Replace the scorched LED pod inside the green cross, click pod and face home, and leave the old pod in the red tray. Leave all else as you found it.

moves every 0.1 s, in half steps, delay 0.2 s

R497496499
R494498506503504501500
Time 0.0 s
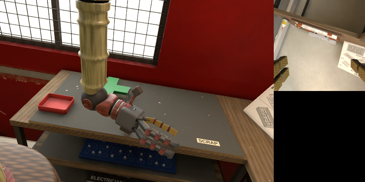C531 R543603345591518462528540587132e473487357

R485498519505508503500
R473498542508516504500
R461498564513524507500
R453502579516530512500
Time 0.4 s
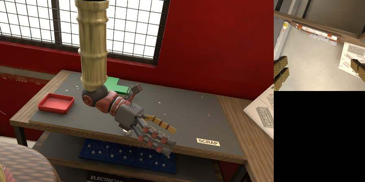C531 R541603348589520459531539587132e471487358

R451502584519530515500
R451500584522528516500
R450500583524528518500
R450500583524526518500
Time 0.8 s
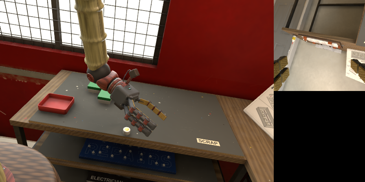C531 R532604365577532445546532583132e465485364

R451502584524524518500
R450502587527522519500
R450500587529520520500
R451500586529520520500
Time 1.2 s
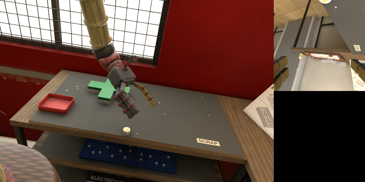C531 R522605383561550439558524578132e461484367

R451500586529518520500
R450500587529516520500
R450500587531516520500
R451502586532514522500
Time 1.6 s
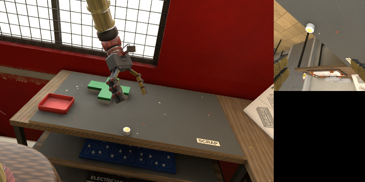C531 R512606402545570444565517574132e459483369

R452500588532514522500
R451500586534512521500
R452500588534512521500
R451502586534510521500
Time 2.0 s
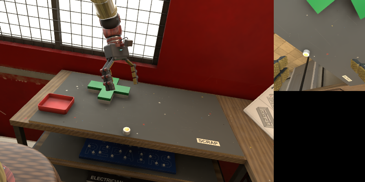C531 R502607418531584455570512570132e459482370

R451506586533510519500
R451514586535510518500
R453524584536508520500
R460534573533508519500
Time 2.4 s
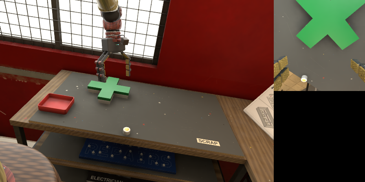C531 R491609439514596476575505566132e458482371

R468538560530506516500
R478534543521504512500
R484526524511502507500
R491514511
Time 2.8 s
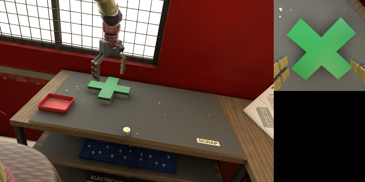C531 R483616454502600497578501562132e459485373

hold
R499496498502500499500
hold
hold
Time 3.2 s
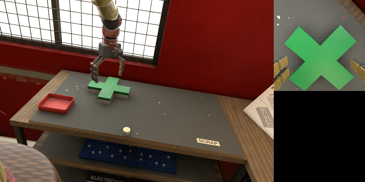C531 R482620457500600499579501562132e459488375

hold
hold
R497494497
hold
hold
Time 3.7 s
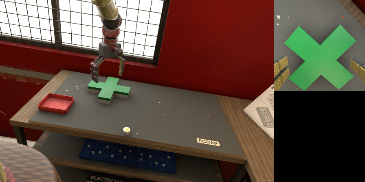C531 R482620457500600500579500562132e459487374

hold
hold
R502512493
R505530488
R505546484500502500500
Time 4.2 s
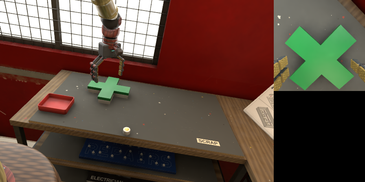C531 R482619457500600500579500562132e459487374

R505548488
R501538491
R498524494
R499508498
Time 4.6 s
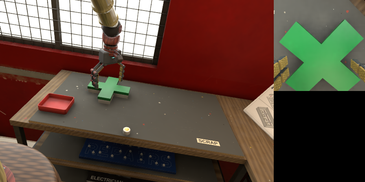C531 R483626455500600499579500561132e460491376

hold
hold
R499494498500500500460
R499496498500500500460
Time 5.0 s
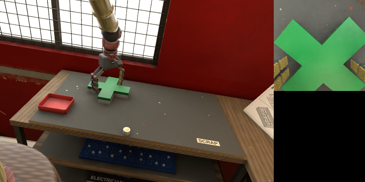C531 R483632454500600500579500561132e461493377

R499496498500500500460
hold
hold
R497496499500500500460
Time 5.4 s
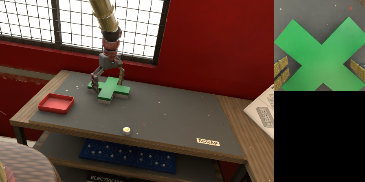C531 R483632454500600499579501561130e461493377

R497496499500500500460
R499496498502500499490
R499498498502500499490
R499498498500500500490
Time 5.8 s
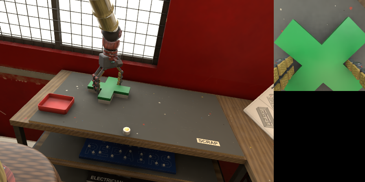C531 R483631454500600499579501561116e461493377

hold
hold
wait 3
R499482498
R499468498
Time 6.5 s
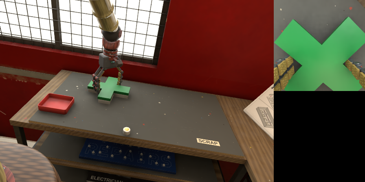C531 R483631454500600499579501561115e461493377

R499456498
R497466497
R497478497
hold
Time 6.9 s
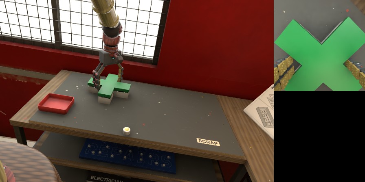C531 R483626454500600499579501561115e460490375

R499496498
hold
R501494496
R506486492
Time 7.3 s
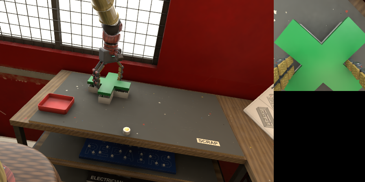C531 R483625454500600499579501561115e460489375

R515480487
R537482472
R560490456
R579496444
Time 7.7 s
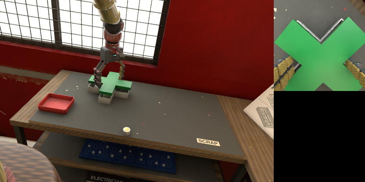C531 R485622452500600499579501561115e461488374

R589496437
R594496433
R591496434
R576500443
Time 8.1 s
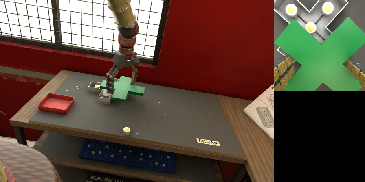C531 R502622441499600500579501561115e469485368

R561504454
R539524471
R520544483
R506554494
